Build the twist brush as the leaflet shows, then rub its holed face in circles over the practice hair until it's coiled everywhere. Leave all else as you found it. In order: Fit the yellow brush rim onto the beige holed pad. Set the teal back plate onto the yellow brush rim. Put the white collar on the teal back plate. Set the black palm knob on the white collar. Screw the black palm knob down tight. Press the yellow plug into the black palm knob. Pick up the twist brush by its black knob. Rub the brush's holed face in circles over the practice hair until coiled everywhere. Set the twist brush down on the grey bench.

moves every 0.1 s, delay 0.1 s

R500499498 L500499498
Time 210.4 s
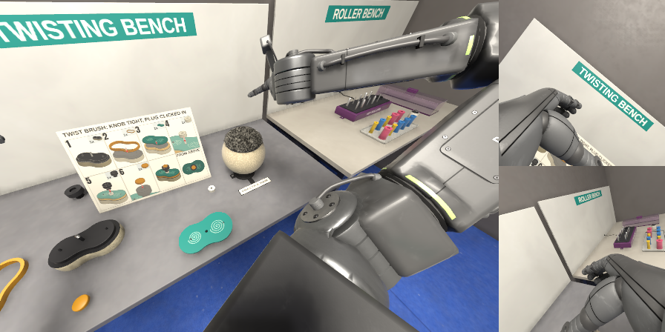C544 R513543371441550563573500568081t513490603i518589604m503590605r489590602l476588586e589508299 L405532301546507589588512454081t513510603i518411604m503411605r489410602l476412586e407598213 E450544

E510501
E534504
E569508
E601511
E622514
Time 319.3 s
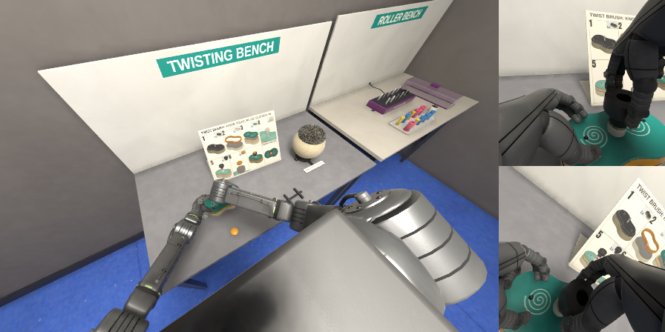C552 R469671342501600500458500591051t513505605i521569606m505570606r492534549l482534544e552619300 L458681335555570545555510417041t514487605i520433605m505433605r492466556l483467550e436622230 E469552

R501500498499429501500m500503499r500501504l500499504
R501500499499430501500t500502500i499501500 Lm498504500
R502500501499430501500r500499503 Lt489499499
R503499503499431501500r500499503
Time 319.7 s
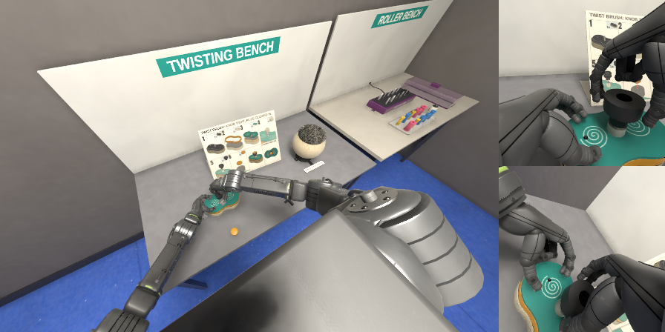C552 R468671341502600500407501536056t513505605i520573606m505573605r492534552l482533547e558606315 L458681335555570545555510417042t514488604i520433605m505433605r492466556l483467550e436622229 E469552

R502498504499431501500l500500501
R500497503499431502500l500500501 Lm498504500
R498497501498430502500l500500501
R498497499498429502500l500500501
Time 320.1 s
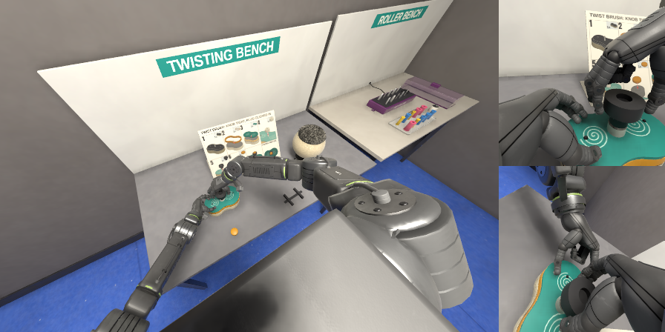C552 R470672342502600501411502455055t513505605i520573606m505573605r492533555l482533548e548600322 L458681335555570545555510417042t514488604i520433605m505433605r492466556l483467550e436622229 E469552

R498497498498431502500r500500501l500500501e427484505 Lt488499499
R499497498498448502500
R499497499498468501500l501500501
Lm498504500
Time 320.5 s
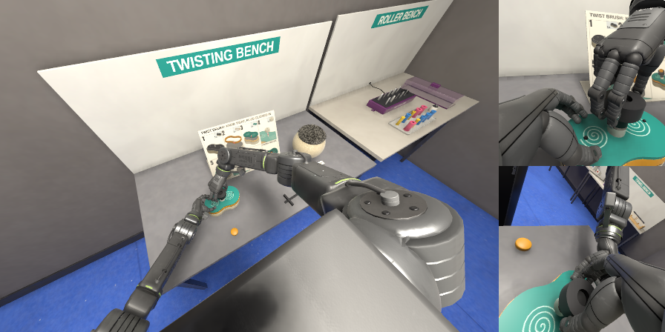C552 R470672342499600501450500413055t513505605i520573606m505573605r492533556l482533549e531596323 L459681335555570545555510417042t514488604i520433605m505434605r492466556l483467550e437622229 E469552

Rt499501500
hold
hold
R499500500500502499500t499502500i500499500m500498500
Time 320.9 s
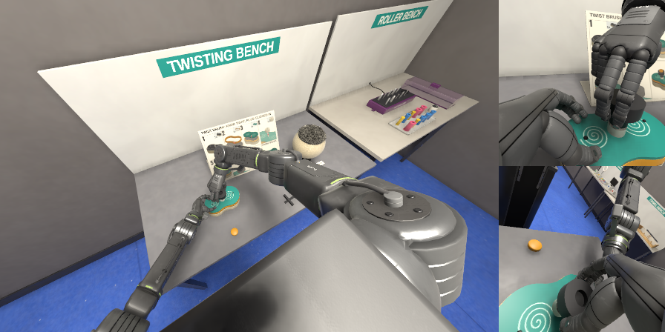C552 R469671342499600500457499410055t513505605i520573606m505573605r492533556l483533550e528596323 L458681335555570545555510417042t514488604i520433605m505433605r492466556l483467550e436622229 E469552

R499500501500503500500t499500500i500496500m500495500
R499500501500505500500t499500500
R500500501500508500500t500500499i500496500m501495500
R500500501500527500500t501500500i500495500m501495500e533504504 Lt488498499
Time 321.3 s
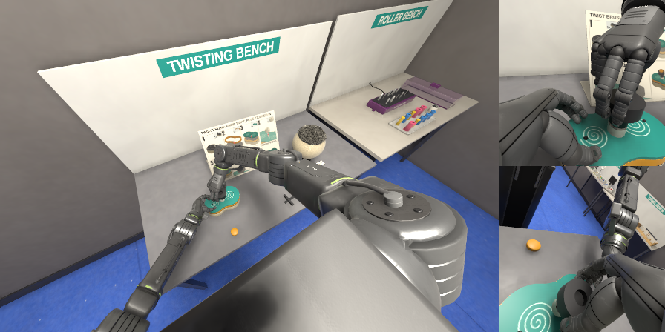C552 R469671342500600500453500412051t512505604i520569606m505568605r492533556l483533550e529596323 L458681335555570545555510417042t514488604i520433605m505433605r492466556l483467550e436622229 E469552

R500501501501548499500i500495500m500495500
R500500501501565499500i500495500m499500500
R501500501500573500500t500510500i500497499m500496499r500501499
R501499501500575501500t501519499i499493499m500492498r500500498l500500498 Lm498505500
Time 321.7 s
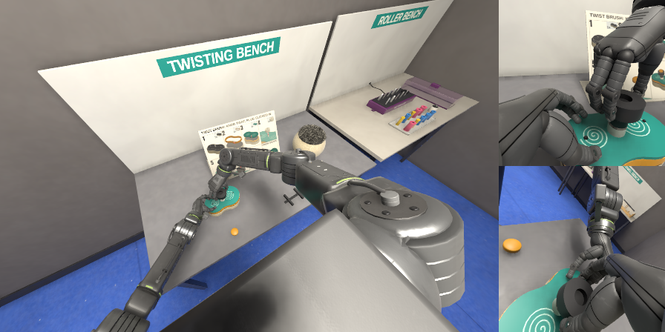C552 R469672342502600501418503443049t513505604i520567606m505567605r492533556l483533550e547598324 L459681335555570545555510417042t514487604i520433605m505433605r492466556l483467550e436622229 E469552

R500499499500573503500t501525496i499489498m500488497r500500497e546516483
R499499498500573503500t501521497i498487498e533531468
R498499499501574503500m500487497r500500497l500500498
R498498501501577503500t504521497m500487497
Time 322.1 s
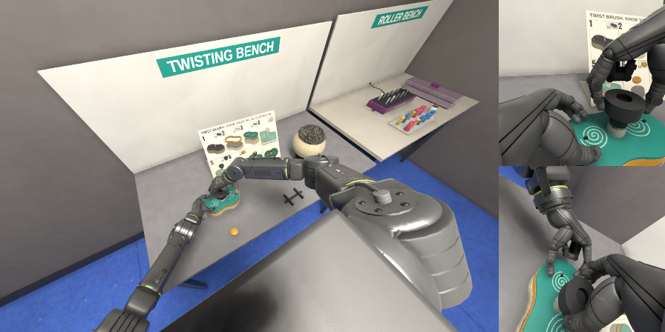C552 R469672342503600499404503527045t509509604i520567605m505567605r492533553l482533548e558604317 L458681335555570545555510417042t514488604i520433605m505434605r492466556l483467550e436622229 E469552

R499498503502579502500t506521497r500500498l501500498 Lt489498499
R500498503503580501500t507521497i499489499r500500498l501501498
R501498502503579500500
R501498501502562500500r500500498l500500498
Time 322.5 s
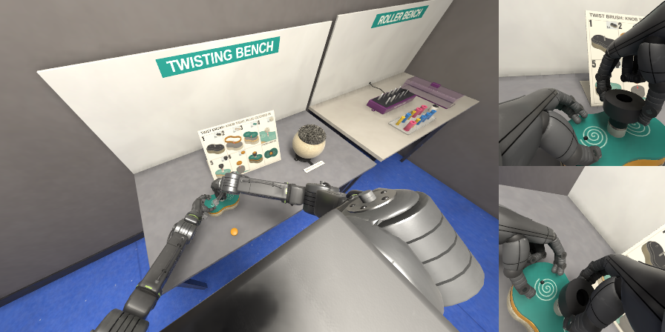C552 R469671342501600498446502584045t511508605i520566605m505566605r492533550l483534545e551618300 L458681335555570545555510417042t514488604i520433605m505434605r492466556l483467550e436622229 E469552

R500498500502538500500
hold
Rt504522496m500489497r499501499l500501499
R500498500501502500500
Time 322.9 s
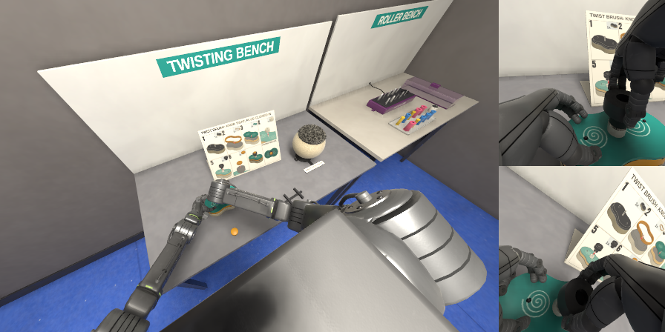C552 R469671343500600499486501599045t512509605i520566606m505566605r492533549l482533544e545621295 L458681335555570545555510417042t514488604i520433605m505434605r492466556l483467550e436622229 E469552

Lt489498499
hold
Rt503519497i499490498m500490497r500501499 Lm499504500
R499499499500499500500t501508499i499496499m500496499
R499499499500496500500t500499500i500501500m500501500r500499500e504498505
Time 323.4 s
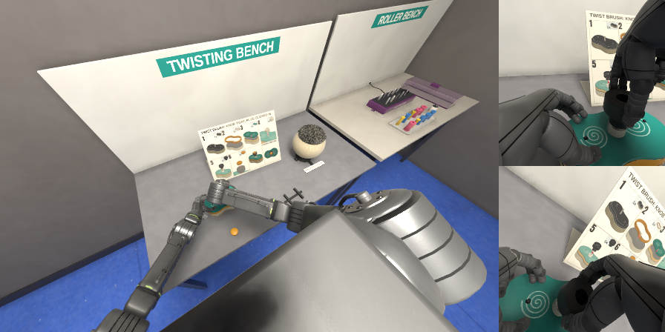C552 R469671343500600500487500599046t513508604i520566605m505567605r492535548l482534543e544622294 L458681335555570545555510417042t514488604i520433605m505434605r492466556l483467550e436622229 E469552

R498499499500479500500t500499500r500499501e518493513
R498499499500457500500t500498500i500502500m500502500
R499500499500439500500t500498500i500502500m500502500
R501500499500429500500t500496500i500504500m500504500 Lt489498499
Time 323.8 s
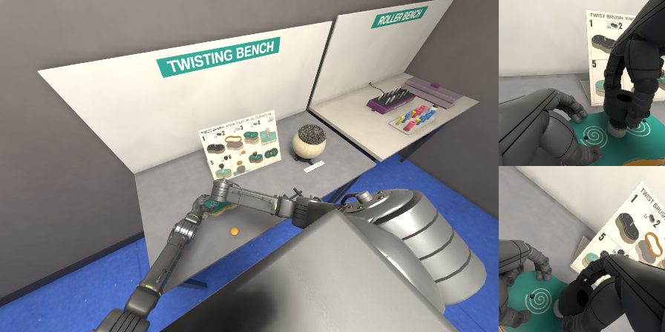C552 R469671342501600500454501589051t513506604i520569605m505569606r492534548l482534543e552618301 L458681335555570545555510417042t514488604i520433605m505433605r492466556l483467550e437622230 E469552

R501500498499425501500e532457553
R502500499499425501500t500499500i500503500r500500503l500500502
R503500501499427501500t500502500l500499503
R504499504499430501500r500499503l501498503
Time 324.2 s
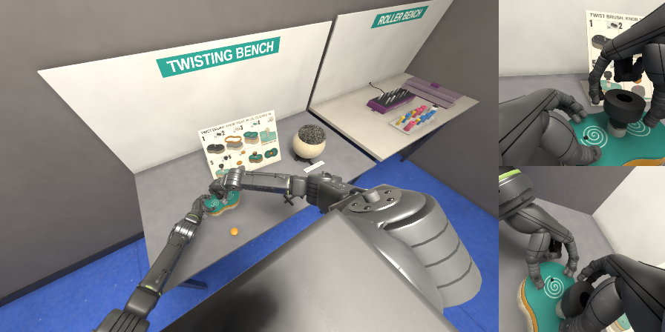C552 R468672341502600500404502527056t513504604i520572606m505572606r492534551l482534545e558605317 L458681335555570545555510417042t514488604i520433605m505433605r492466556l483467550e436622229 E469552

R503498505499430502500m501500500r500501503l500499504
R500497503499428502500r500501503
R498497501498426503500r500501503
R498496499498424503500l500500502
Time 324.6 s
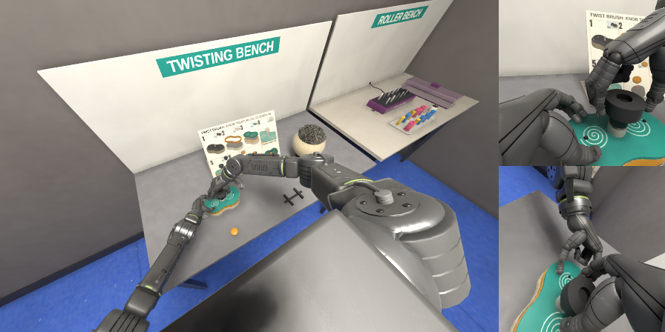C552 R470672342502600502411503454055t513505604i520573606m505572606r492534554l482533549e548599323 L458681335555570545555510417042t514488604i520433605m505433605r492466556l483467550e436622229 E469552

R498496498497438502500
R499496498498459502500
hold
hold
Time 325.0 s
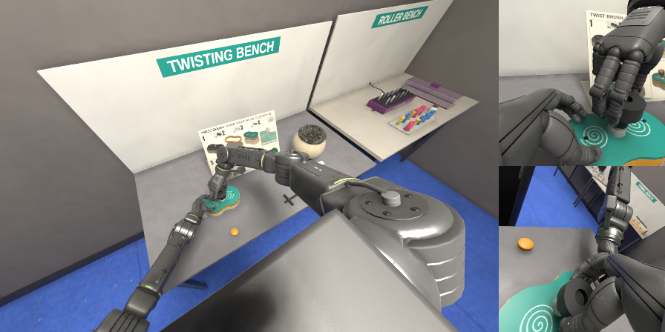C552 R469671342499600500448500415055t513505604i520573606m506572606r492534555l482533550e533597323 L459681335555570545555510417042t514488604i520433605m506434605r492466556l483467550e437622229 E469552

hold
Rt499501500 Lm498505499
Rm500499500
R499501500500501499500t500506500i500496500m500495500
R500501501500503499500
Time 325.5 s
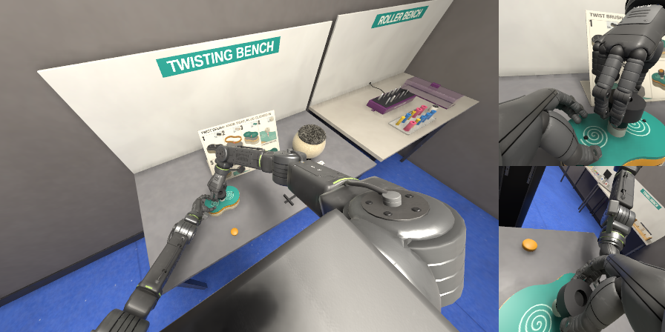C552 R469671342499600500450500414053t513506604i520572606m506571606r492534555l482533550e532596323 L458681335555570545555510417041t514488604i520433605m505434605r492466556l483467550e436622229 E469552

R500501501500504499500t500501500i500496500m500495500 Lm498504500
R500500501500505500500i500495500m500495500
R500500500500518500500t500499500i500495500m500499500 Lt488498499
R500501501500540500500i500498500e544506501
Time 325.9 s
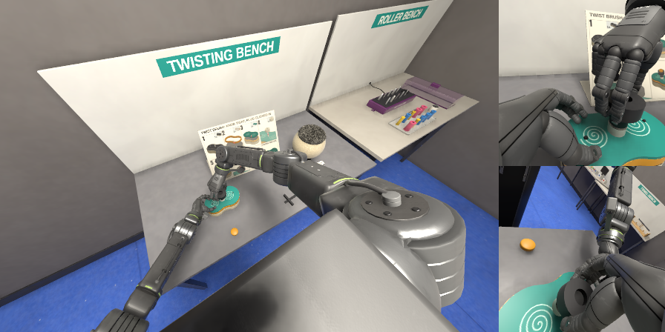C552 R469671342500600500444500417049t512506604i521567606m506567606r492534555l482533550e533597323 L459681335555570545555510417041t514488604i520433605m505434605r492466556l483467550e436622229 E469552

R500501502500560500500t501511500i499497500m500495499l500500499
R501501502500572500500t501520498i499493499m499491498r500500497l501500498
R500500500500575501500t502525496i498489498m499487496e557508490
R499499499500575502500t501522497i498487498l501500498e546520477
